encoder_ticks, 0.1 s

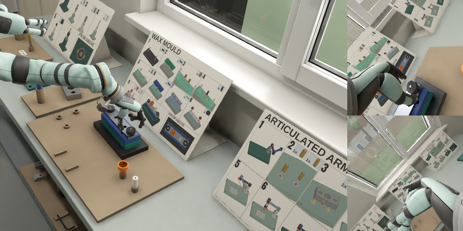R joints 126 51 -65 132 -140 80 -13, 352 100 501, 20 96 -17, 88 -26 -40, 81, tips 13 -10 103, 18 89 104, 3 90 105. L joints 56 35 -36 87 59 -94 72, 617 159 108, 0 0 -100, -100 1 0, 30, tips 13 -10 104, 12 -68 105, 5 -37 62. Torso joints 242. Camera 419 -736 827, 28 76 -59, 95 -29 9
3485,2634,1303,3547,452,2957,1900,81,13,-10,103,18,89,104,3,90,105,2681,2448,1638,3043,2722,981,2864,30,13,-10,104,12,-68,105,5,-37,62,242

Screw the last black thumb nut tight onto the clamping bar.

3485,2634,1303,3547,452,2957,1900,81,13,-10,103,18,89,104,3,90,105,2672,2442,1632,3034,2705,1000,2858,30,13,-10,104,12,-68,105,5,-37,62,242
